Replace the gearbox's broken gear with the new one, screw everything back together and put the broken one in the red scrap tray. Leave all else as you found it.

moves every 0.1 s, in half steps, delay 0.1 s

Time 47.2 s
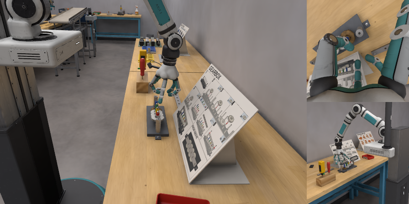C526 R514599473492600500599508511040t500472632i613464629m516523633r483523633l387463629e462455461

R473492396501496493500
R473494396501496493500
R478502403499498494500
R481514415499498494500
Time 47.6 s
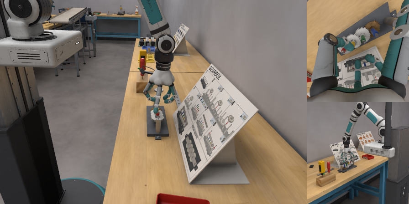C526 R508598449498600501599502514040t500472632i613464629m516523633r483523633l387463629e458448446

R485536445
R492554475
R499552494498500499500
R498538499
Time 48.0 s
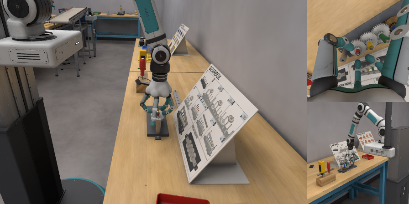C526 R507607441499600501599501515040t500472632i613464629m516523633r483523633l387463629e462452442

R497518500
hold
R498498499
hold
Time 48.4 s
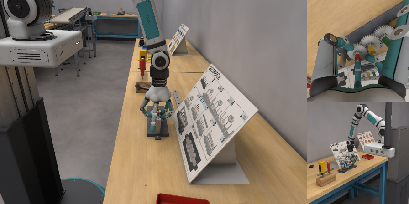C526 R507611442500600500599500515040t500472632i613464629m516523633r483523633l387463629e465455442

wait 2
Rt500503500m498497500r502497500
Rt500505500m497496500r503496500
Rm497496500r503496500
Rt500504500m497496500r503496500
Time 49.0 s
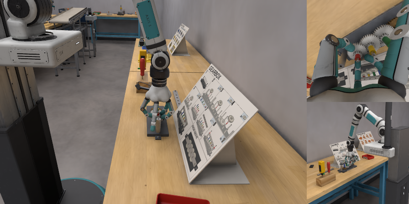C526 R507611442500600500599500515034t500476632i613464629m515520633r485520633l387463629e465455442

Rt500504500m497496500r503496500
Rt500504500m497496500r503496500
Rt500504500m497496500r503496500
Rt500504500m497496500r503496500
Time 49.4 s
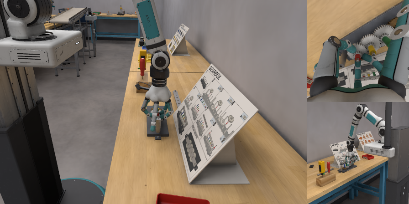C526 R507611442500600500599500515023t500480632i613464629m511516633r488516633l387463629e465455442

Rt500504501m497496500r503496500
Rt500504500m497496499r501499499
Rt500500499m499499499r501499499l500500501
Rt500502497i498500501m498498497r502497497l503501503
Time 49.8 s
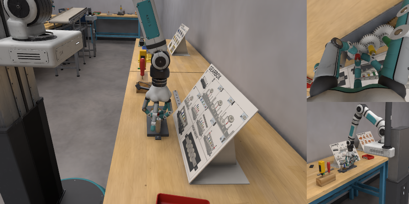C526 R507611442500600500599500515016t500484633i613464629m509513634r490514634l387463629e465455442

R498492499t500501498i496501503m499498498l506502505
R497472498i495502505r502497498
R497454498i495502504r502498499
R494444498i494502505l499499499
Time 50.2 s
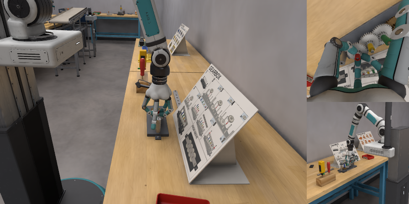C526 R507606441500600500599500515016t500484632i608465634m509512633r490513633l396466637e462452442

R487450490
R472466475500502500500i496501503
R454488458500504500500
R440506444500506500500
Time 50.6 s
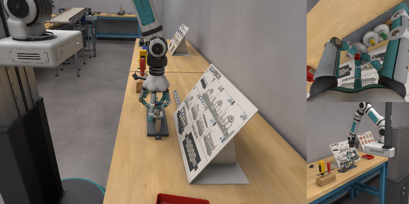C526 R501599437500600500599500513016t500483632i603467638m510512633r491513633l396466637e456445439

R431520439500506500500
R429532438500508500500
R437548444499508502500
R451566456499506502500
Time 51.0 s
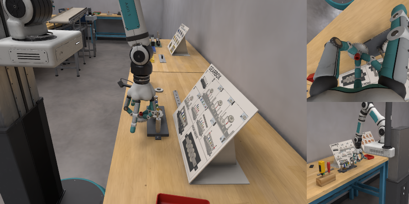C526 R489604425500600500600500508016t500483632i602467638m510512633r491513633l396466637e455445432

R466572473500506500500t500502499m498499499r501498498
R481564485i498500501l499500499
R492550494498502499500i497501502
R496534499i497501502l499500499
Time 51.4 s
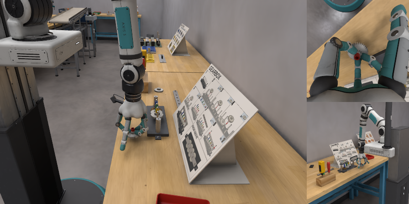C526 R483619420500600500600500505016t500483632i601467639m509512633r490513633l397466637e462455425

R497520500l498500499
hold
R498500499
hold
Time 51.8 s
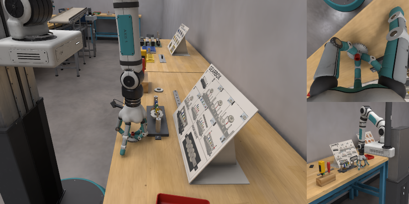C526 R483623420500600500600500505016t500484632i599468640m509512633r490513633l396467637e465460424

Rr501498499
Ri501500499l499499499
Rm499499499r501499499
Rt500501500r501499500l499500500
Rt500499500i500500501m500501500r500501500l500501501
Ri499500501l501501501
Rt500499500m501501500r499501500
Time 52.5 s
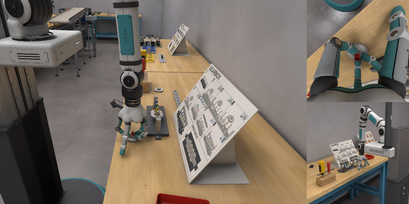C526 R483623420500600500600500505017t500483632i601467639m509513633r490514633l395466637e465460424

Rt500499500m501501500
Rt500497500m502502500r498502500
Rt500493500i504499497m504506500r496505500l498499498
R498496499t500495500i509497493l495498496
R498482499i511497492m503504500l494498495
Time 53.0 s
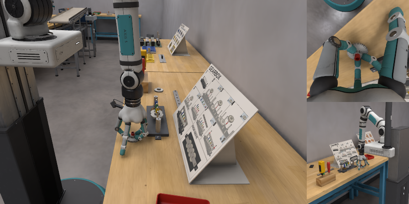C526 R483623420500600500600500505024t500479632i599468640m511516633r488516633l395467637e465460424

R499462502i510497492r499502500l494498495
R504446511l496498496
R515438522i503499497
R532442543i502499498l498499498
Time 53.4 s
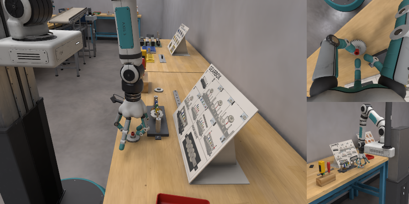C526 R483616421500600500600500505032t500476632i610464631m514519633r486519633l389464631e461454426

R545452562l497499497
R555460572502502501500
R558464575l499500499
R557468576l499500499
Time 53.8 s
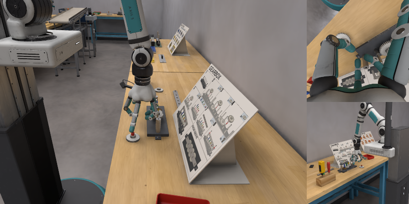C526 R493605433500600500600500504032t500476632i612463629m514520633r486519633l388463630e457447436

R555474572l498500498
R543494558
R530518539
R515540520l497499497
